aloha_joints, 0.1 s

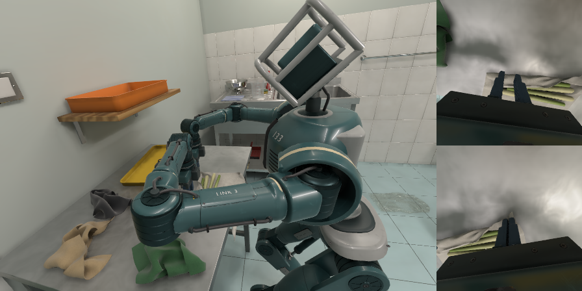R joints 88 30 -84 98 89 -94 57, 462 -99 855, 0 1 -100, 18 -98 -1, 2. L joints 96 31 -90 108 94 -91 82, 418 86 871, 3 1 -100, 9 -100 -1, 21. Torso joints 271. Base. Camera 121 606 1330, 28 -86 -42, -96 -26 -10
[1.667, 0.540, -1.577, 1.880, 1.633, -1.592, 1.433, 0.19, 1.530, 0.532, -1.467, 1.708, 1.548, -1.645, 0.991, 0.02, 0.271, 0.000, 0.000, 0.000]

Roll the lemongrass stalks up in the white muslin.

[1.673, 0.549, -1.579, 1.920, 1.607, -1.595, 1.363, 0.24, 1.530, 0.532, -1.466, 1.708, 1.548, -1.645, 0.991, 0.03, 0.271, 0.000, 0.000, 0.000]
